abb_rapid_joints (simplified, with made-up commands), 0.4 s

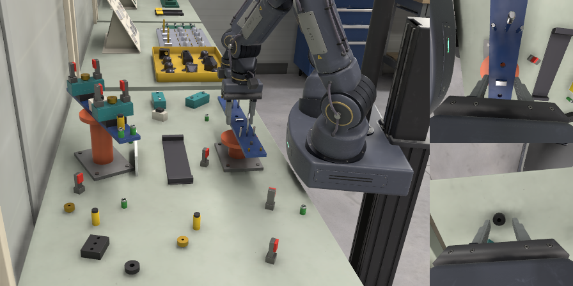R joints 22 30 -7 111 -27 32 -21, 385 -380 891, 0 0 -100, -26 96 0, 49. L joints -27 31 8 121 -31 44 -15, 328 39 980, 0 0 -100, 97 26 0, 56. Torso joints 576. Base. Camera 305 1297 1536, 7 -89 -45, -99 -10 4
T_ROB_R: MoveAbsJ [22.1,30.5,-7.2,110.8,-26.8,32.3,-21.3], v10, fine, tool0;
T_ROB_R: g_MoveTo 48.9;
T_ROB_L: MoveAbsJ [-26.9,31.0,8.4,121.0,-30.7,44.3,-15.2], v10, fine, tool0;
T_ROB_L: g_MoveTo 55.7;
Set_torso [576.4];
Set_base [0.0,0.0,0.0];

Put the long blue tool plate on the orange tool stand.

T_ROB_R: MoveAbsJ [22.1,30.5,-7.2,110.8,-26.8,32.2,-21.3], v10, fine, tool0;
T_ROB_L: MoveAbsJ [-27.3,32.2,8.0,121.9,-31.5,42.5,-14.1], v30, fine, tool0;
T_ROB_L: g_MoveTo 45.7;
